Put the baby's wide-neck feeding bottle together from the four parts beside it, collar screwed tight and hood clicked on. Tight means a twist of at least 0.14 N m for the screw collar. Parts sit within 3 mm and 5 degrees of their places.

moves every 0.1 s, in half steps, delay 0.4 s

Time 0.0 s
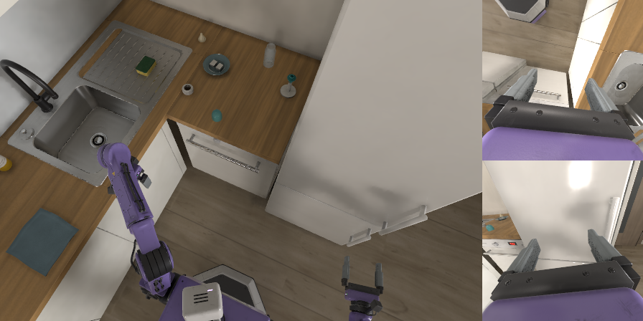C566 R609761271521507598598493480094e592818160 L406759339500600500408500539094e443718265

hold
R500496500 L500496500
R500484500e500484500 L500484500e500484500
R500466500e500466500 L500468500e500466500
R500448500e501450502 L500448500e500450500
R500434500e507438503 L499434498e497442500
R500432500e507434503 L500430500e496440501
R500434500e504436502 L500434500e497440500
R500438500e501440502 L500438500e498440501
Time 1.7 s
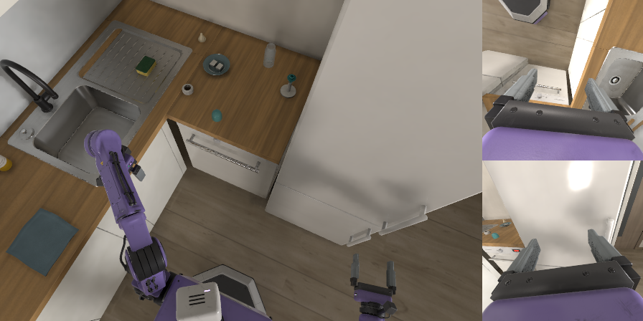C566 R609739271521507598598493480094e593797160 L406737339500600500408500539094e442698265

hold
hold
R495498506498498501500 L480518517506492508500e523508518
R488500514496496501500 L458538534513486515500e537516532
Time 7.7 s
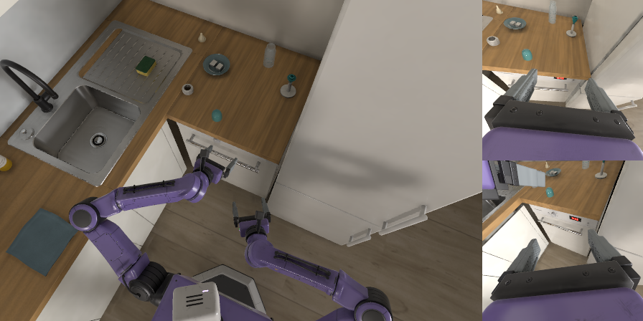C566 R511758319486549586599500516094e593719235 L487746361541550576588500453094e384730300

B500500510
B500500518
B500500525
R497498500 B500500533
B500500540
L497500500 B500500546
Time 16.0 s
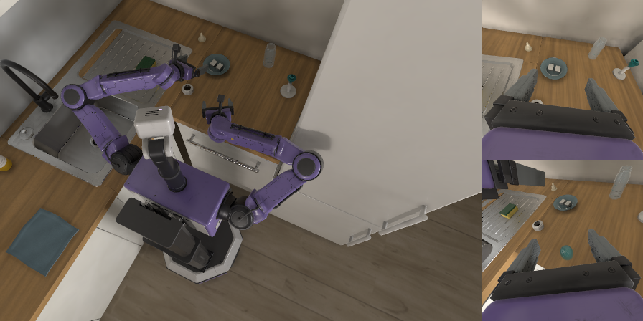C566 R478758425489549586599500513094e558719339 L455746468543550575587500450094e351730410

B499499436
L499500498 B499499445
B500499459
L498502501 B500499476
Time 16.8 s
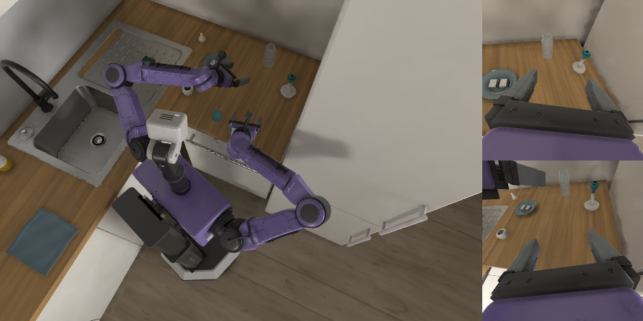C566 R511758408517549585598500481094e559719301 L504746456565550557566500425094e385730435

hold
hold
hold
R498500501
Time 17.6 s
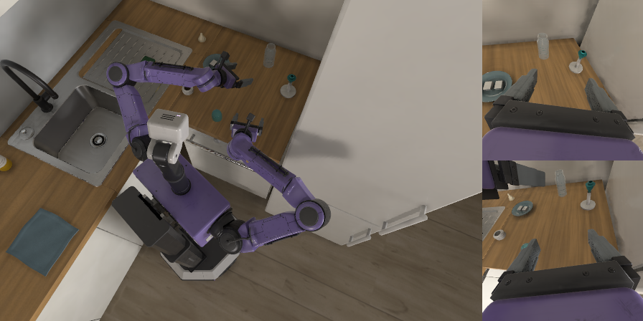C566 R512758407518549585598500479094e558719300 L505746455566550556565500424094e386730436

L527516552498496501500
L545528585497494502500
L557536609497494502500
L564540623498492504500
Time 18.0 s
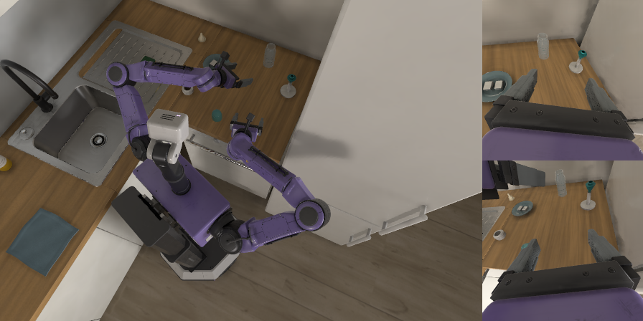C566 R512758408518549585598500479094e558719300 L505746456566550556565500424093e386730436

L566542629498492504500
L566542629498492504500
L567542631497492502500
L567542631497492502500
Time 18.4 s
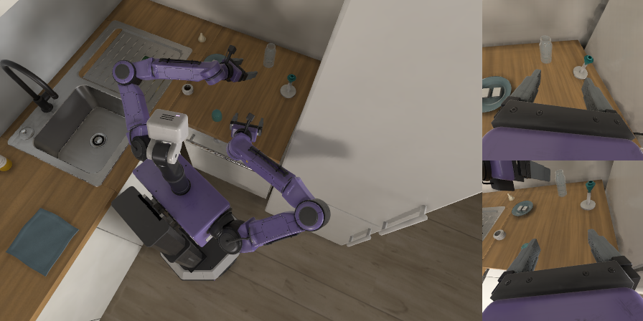C566 R512758407518549585598500479094e558719300 L512750468563552557567500426081e392729438

L567542631497492502500
L566540625498492501500
L563538617498492501500
L552530598
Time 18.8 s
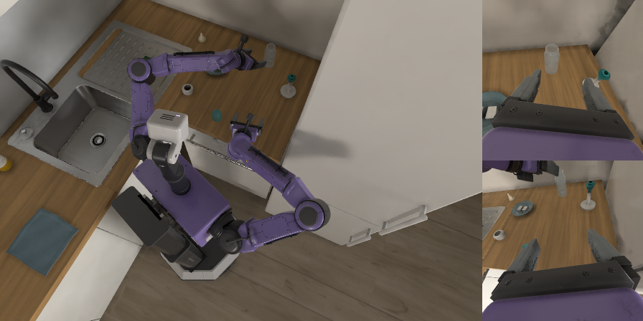C566 R511758407518549585598500479094e558719300 L522757488559555559570500429081e405730440

L540524577498494501500
L526514550
hold
hold
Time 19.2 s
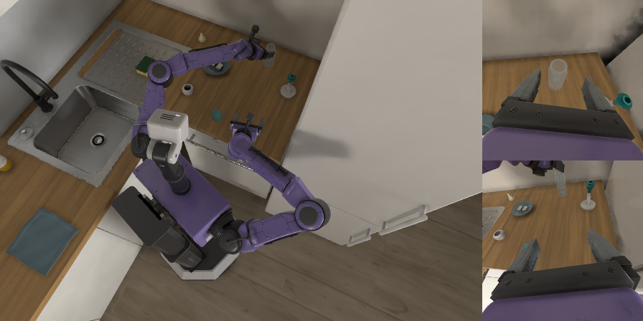C566 R512758408518549585598500479094e558719300 L532763508556557560573500432081e422734442

hold
hold
hold
L503524500
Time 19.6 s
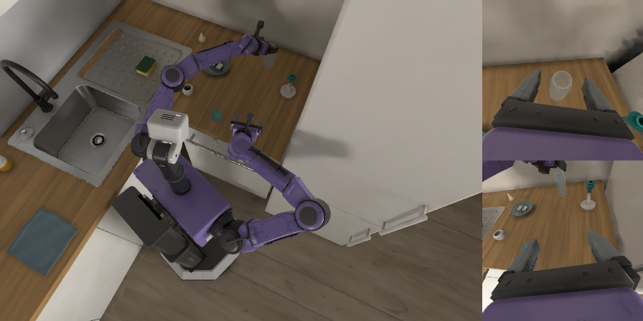C566 R512758408518549585598500479094e558719300 L537766516554558561575500433081e434739440

L505550504
L509572506
L512582511
L518578515
L521572519
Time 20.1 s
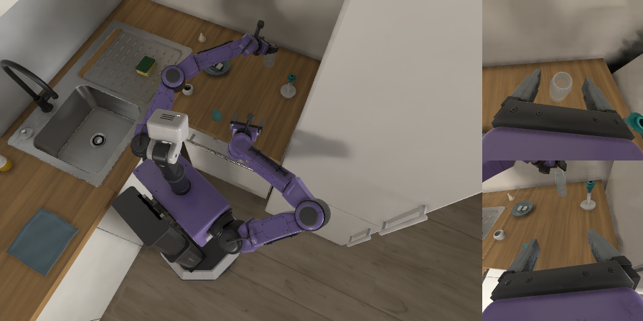C566 R512758408518549585598500479094e558719300 L537766516555557561575500433081e434739440

L522562524
L523550526
L517534520
hold
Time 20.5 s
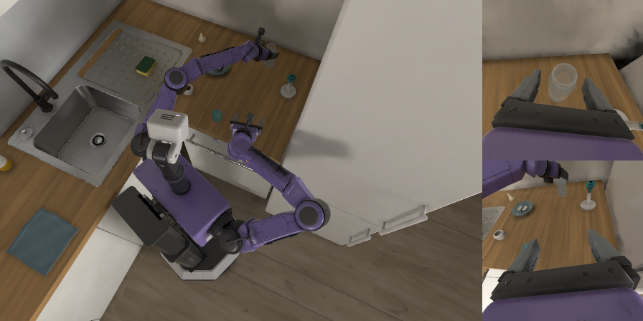C566 R512758408518549585598500479094e558719300 L539777517555557561575500433081e437744441

hold
hold
hold
L502500499500500500474
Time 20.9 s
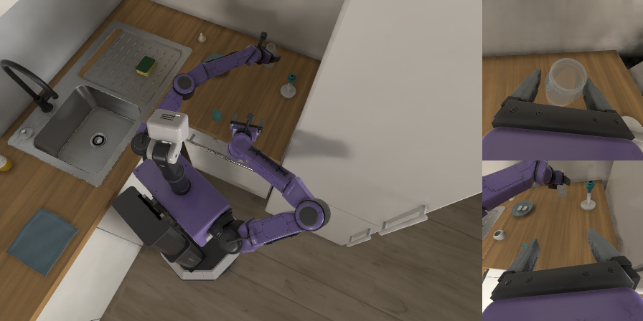C566 R512758408518549585598500479094e558719300 L542786521554558561575500433081e444751439

hold
hold
hold
hold
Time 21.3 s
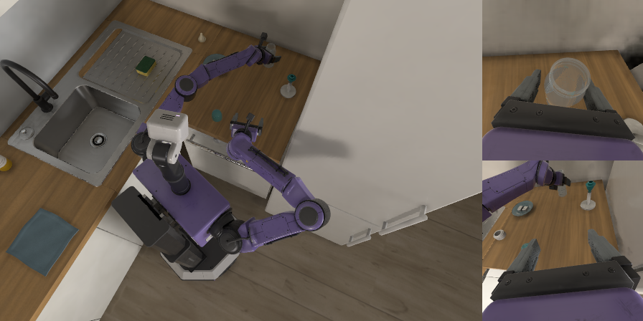C566 R511758408518549585598500479094e558719300 L542787522555557561575500434081e445752438

hold
L495472489
L488446476500504500500
L477422450502510499500
L464416425500518500500
L454434396500528500500
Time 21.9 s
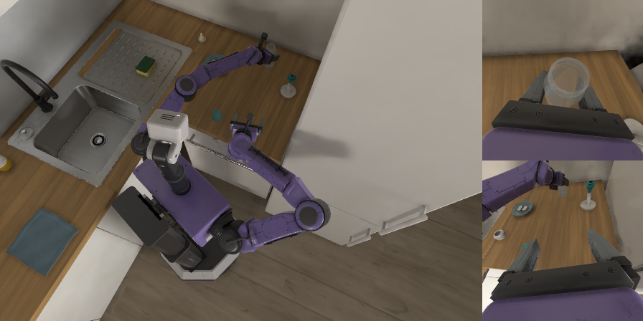C566 R512758408518549585598500479094e558719300 L543787521554557561575500434058e445752438

L445458373498538501500
L440480359498546501500
L438492353498550501500
L438498348498552501500
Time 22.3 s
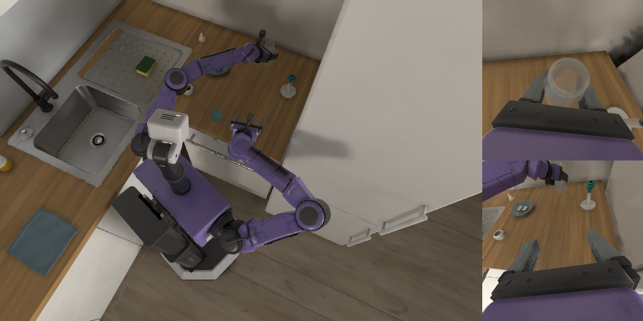C566 R512758408518549585598500479094e558719300 L539776514558557559571500429058e436744441

L438500348498552501500
L438500353498548501500
L440500359498544501500
L444500368498538501500
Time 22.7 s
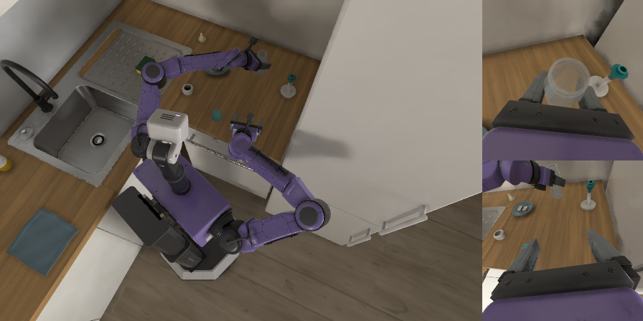C566 R512758408518549585598500479094e558719300 L530772493570557544553501415058e414739444

L449500379500532500500
L453504391500526500500
L457510403500520500500
L466530424498516501500
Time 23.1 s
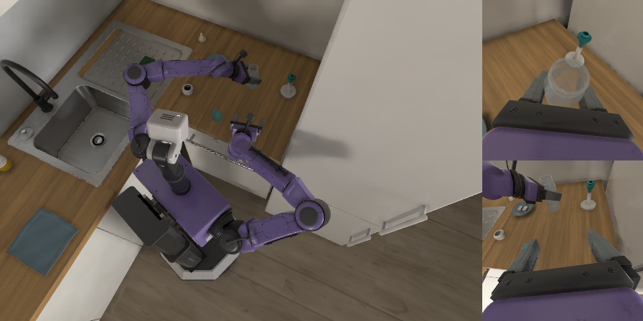C566 R511758408518549585598500479094e558719300 L521772471578557526531501405058e397742443

L476550448
L487562470
L494564487
L498546494
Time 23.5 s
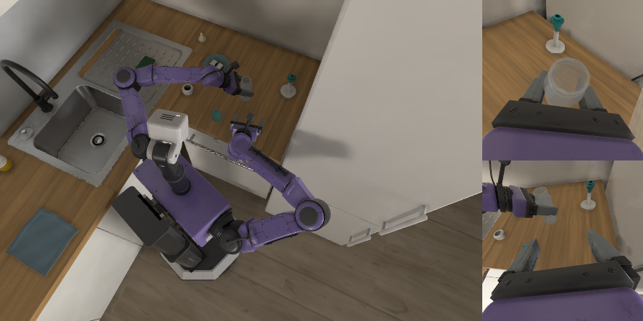C566 R511758408518549585598500479094e558719300 L513773454581557515518501402058e386745441

hold
hold
L499504498
hold
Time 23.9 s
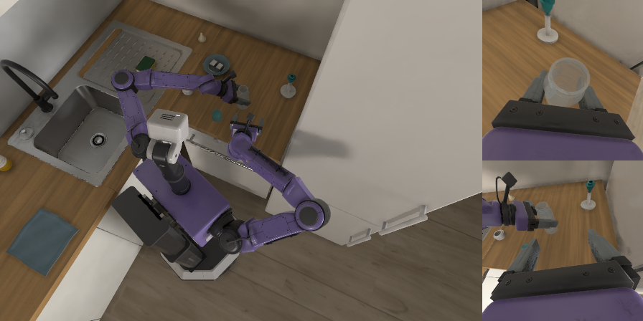C566 R512758408518549585598500479094e558719300 L511782450581557512515500401058e383748440

hold
hold
L500504500
L500508500
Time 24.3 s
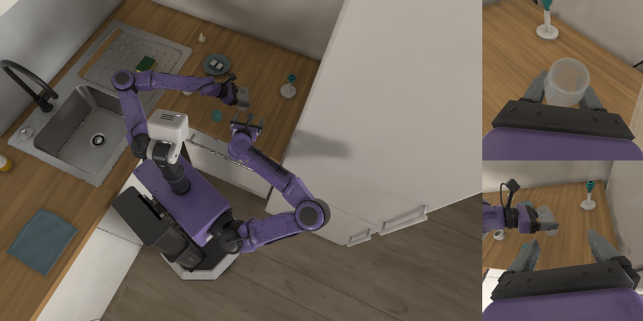C566 R511758408518549585598500479094e558719300 L511784449581557512515500401058e383749441

L500512500
L500514500
L500514500
hold
L500504500500500500522
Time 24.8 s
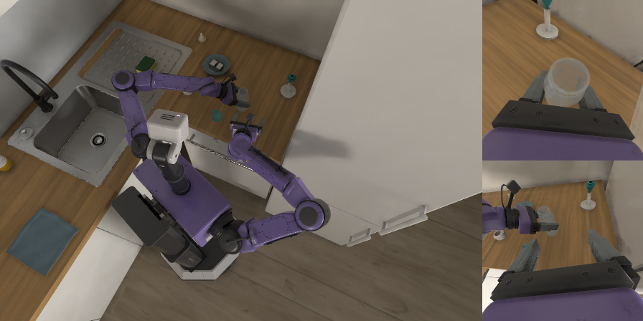C566 R511758408518549585598500479094e558719300 L511785449581558512515500401058e383749441

hold
hold
hold
hold
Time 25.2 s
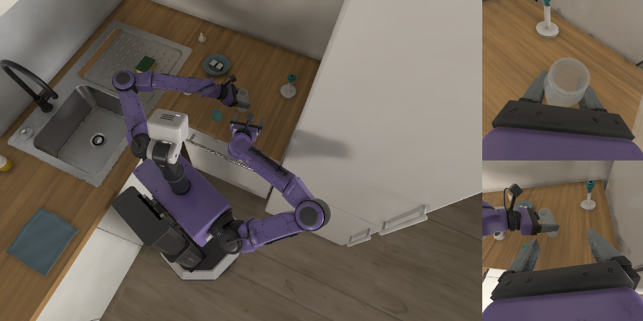C566 R511758408518549585598500479094e558719300 L511787449581557512515500401058e383749441

hold
L499472498
L496442498
L494408499
L494386499
L498374501500498500500
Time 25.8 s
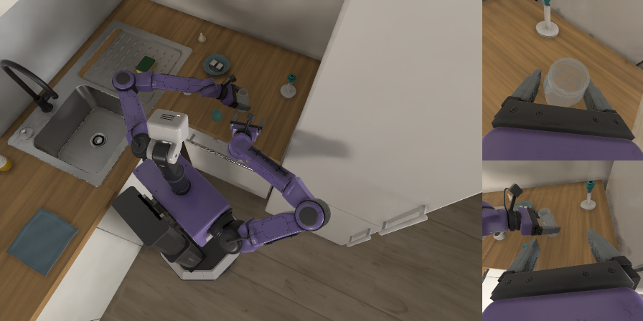C566 R512758408518549585598500479094e558719300 L511787449581557512515500401080e383749441

L513374508500496500500
L547402526498486501500e557450509
L586436542498478501500e595446517
L615466556498470501500
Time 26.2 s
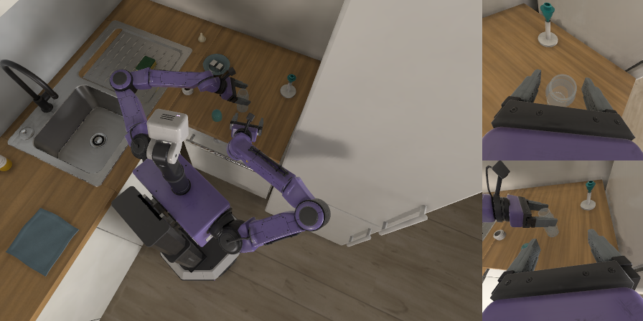C566 R511758408518549585598500479094e558719300 L510773449581557512515500401080e382747440

L630482563500466503465
L635490564501464502500
L635492564501464502500
L634494565500464500500
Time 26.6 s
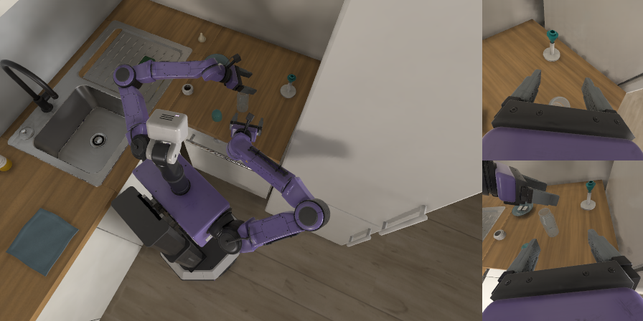C566 R511758407518549585598500479094e558719300 L518759454579558518522500402080e389740441

L634496565502464499500
L627512562502466499500
L615528556503468500500
L590542545503474500500
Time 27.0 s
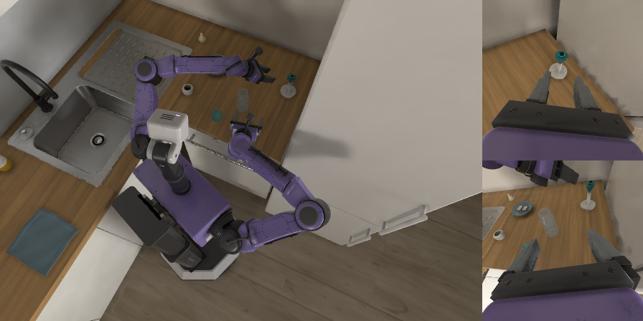C566 R511758408518549585598500479094e558719300 L538757464574560531539500408045e411731441

L565544533502482499500
L538534520502488499500
hold
hold
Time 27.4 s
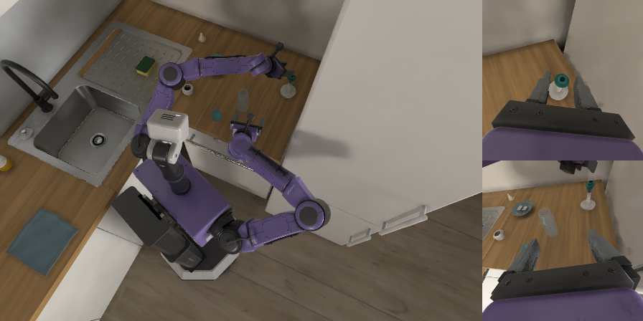C566 R512758408518549585598500479094e558719300 L557759473567561543555500416045e435730436

R498502501502500499487
R495514518507498500500
R489528537515498497500
R483544559522496497500
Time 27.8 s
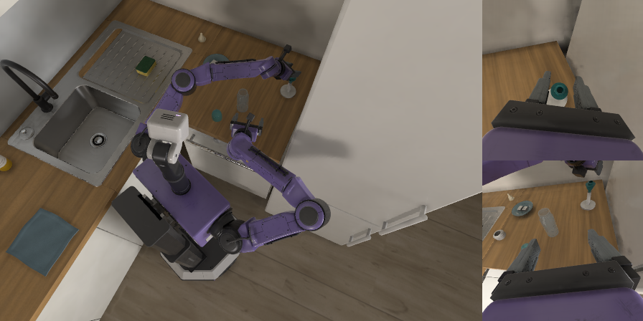C566 R512758408518549585598500479094e558719300 L564763476564560548560500420045e447734432

R477556572528496495500
R473562580531494495500
R473564583533494494500
R471564581533492494500 L500500500
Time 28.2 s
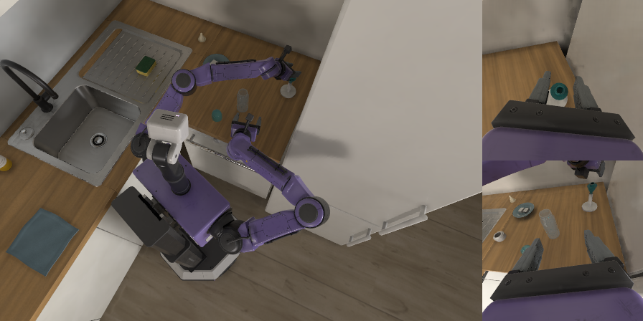C566 R511760411518545587598500480081e558720302 L564764476564560548560500420045e447734432

R474560577533492494500
R475554566529494497500
R481542553525494497500
R487528534
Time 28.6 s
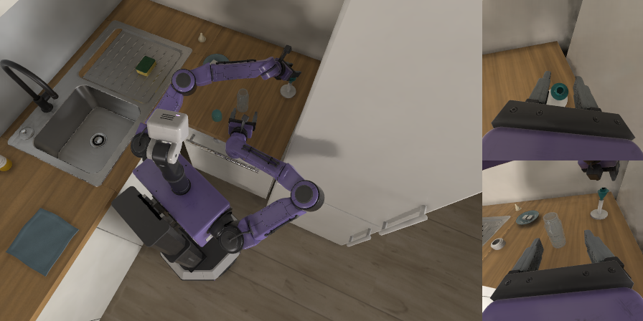C566 R507769423517531594598500482081e557725316 L564764476564560548560500420045e447734432

hold
hold
hold
hold
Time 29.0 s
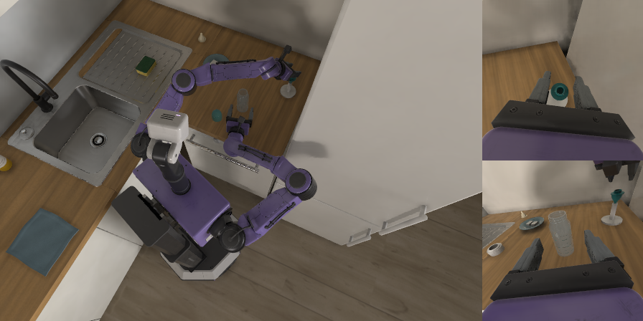C566 R504777433514516598599500485081e554734328 L564764476564560548560500420045e447734432

hold
L496512498500500500497
L495522496500500500496
L495530496
L496532498500500500497
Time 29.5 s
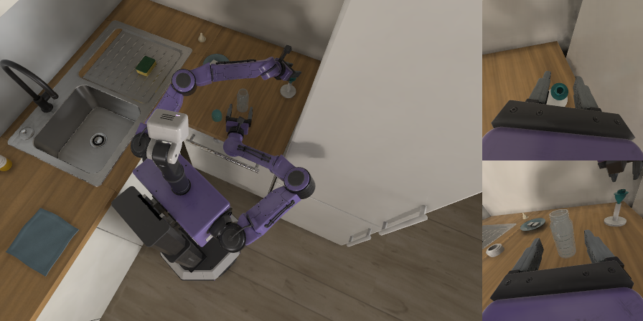C566 R503779435514514598599500486081e554737331 L564764476564560548560500420045e447734432

L499532498
L499530498500500500497
L499522498
L499512498500500500497
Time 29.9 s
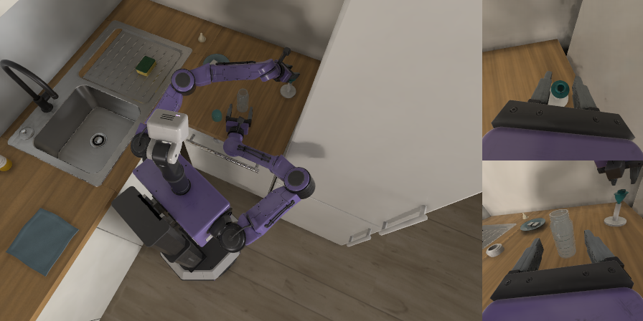C566 R503779435514514598599500486081e554737331 L563767476564560549560500420038e446735433

hold
hold
L500500500500500500497
hold
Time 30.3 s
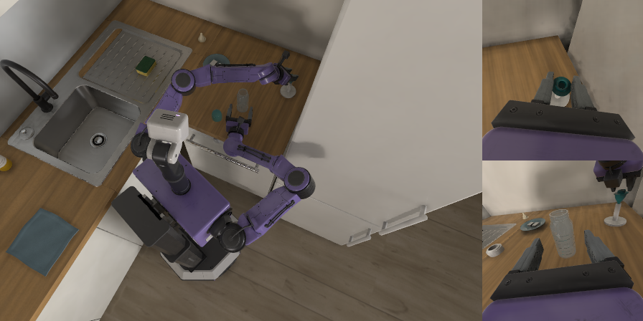C566 R503779435514514598599500486081e554737331 L563771476564560549560500420032e446736434

L500500500500500500497
hold
L502500499500500500497
hold
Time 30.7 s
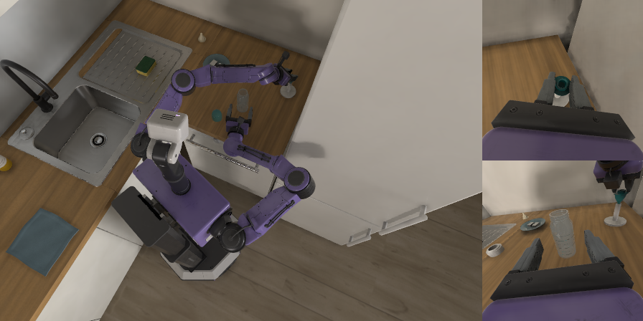C566 R503779435514514598599500486081e554737331 L563772476564560548560500420029e446736434

L500500500500500500497
hold
hold
hold
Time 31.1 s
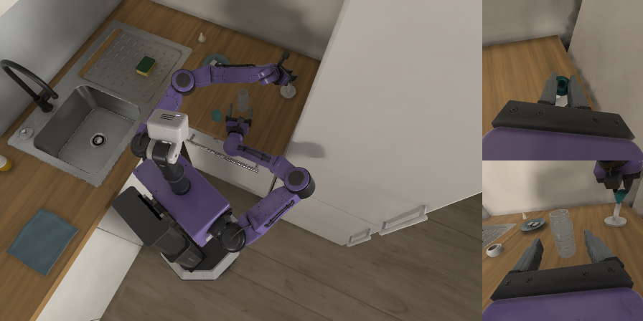C566 R503779435514514598599500486081e554737331 L563772476564560548560500420024e446736434

R501510516 L500472500
R504518534 L500442500
R506524550 L500406500
R506524557 L500386500
R507520559 L500372500
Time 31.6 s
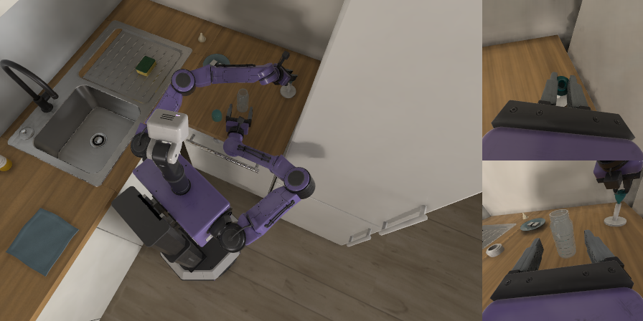C566 R503779435514514598599500486081e554737331 L563772476564560548560500420022e446736434

R506516557 L496368498500502500500
R507512556 L479374488500508500500
R506510550 L454388476500514500500
R504508537 L420420463500524500500
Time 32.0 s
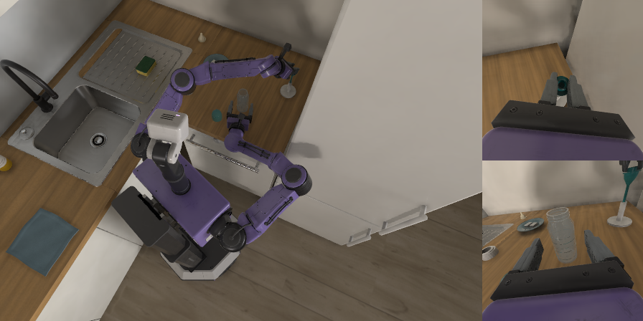C566 R504782442514514598599500486081e552740334 L563758476564560548560500420022e446733432

R501504519500500500469 L392452451499532498500
R500502507 L375478441499538498500
L368492437498542501500
L365498433498542501500
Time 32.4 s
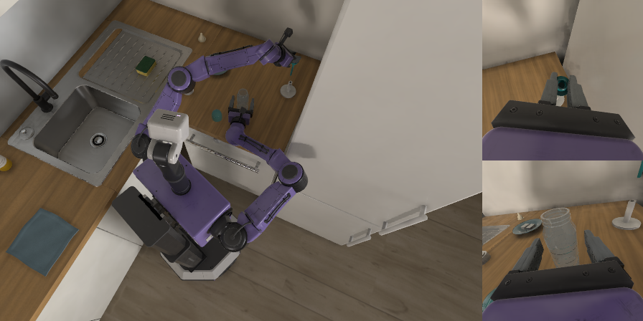C566 R505784451514514598599500486081e550744339 L560739474566560546557500418022e445726429

L368500434498540501500
R500500500500500500495 L373502438498536501500
L382502443498530501500
L393504448498524501500
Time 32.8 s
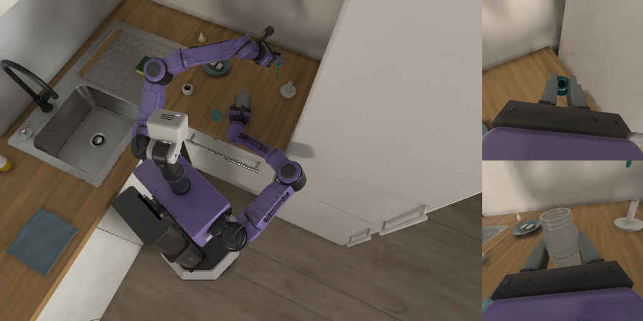C566 R505785452514514598599500486055e549745340 L541735465574560532540500408022e424724436

L402506454498518501500
L416520461500514503500
L431536468500510503500
L452554477
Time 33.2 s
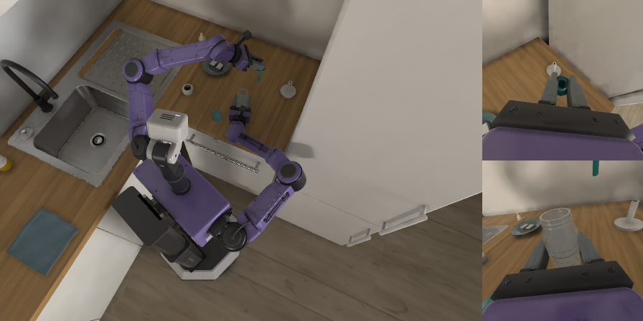C566 R505785452514514598599500486055e549745340 L524735457578560520524500403022e402729440

L474568487
L488576494
L496580498
L499580498
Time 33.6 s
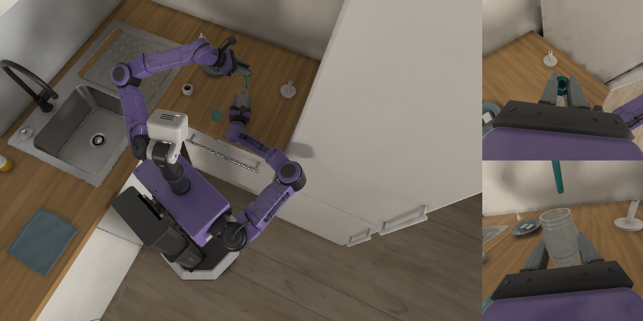C566 R505785452514514598599500486055e549745340 L509738450579560513516500401022e389735439

L499578498
L499574498
L500566500
L502546499
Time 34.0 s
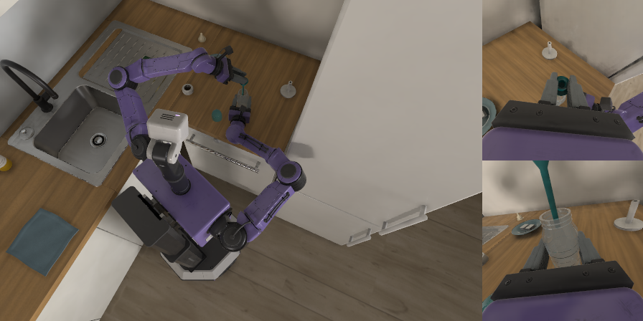C566 R505785452514514598599500486055e549745340 L507749449579560512515500401022e384740439

L500526500
hold
hold
hold
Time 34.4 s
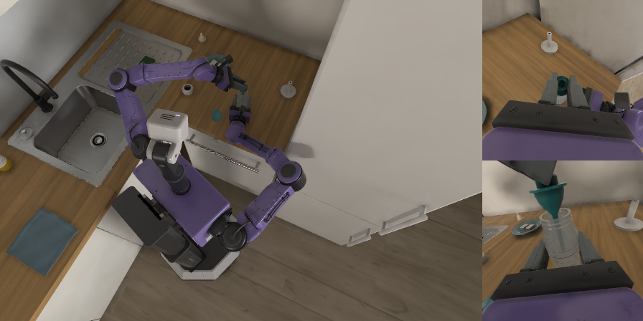C566 R505785452514514598599500486055e549745340 L507760449579560512515500401022e381744439

hold
hold
L500504497
L502508496
L501512494
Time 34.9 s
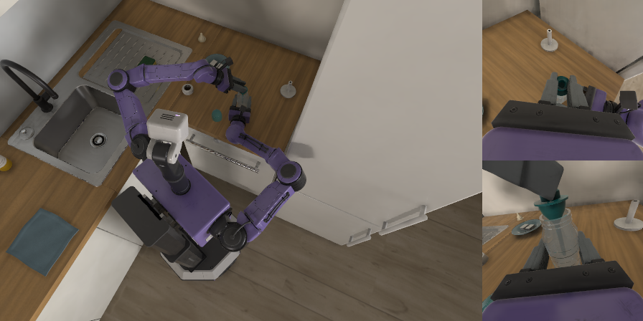C566 R505785452514514598599500486055e549745340 L507762449579560512515500401022e381745439

L502514496
L500516497
L499516498
hold
L500506500499500498523
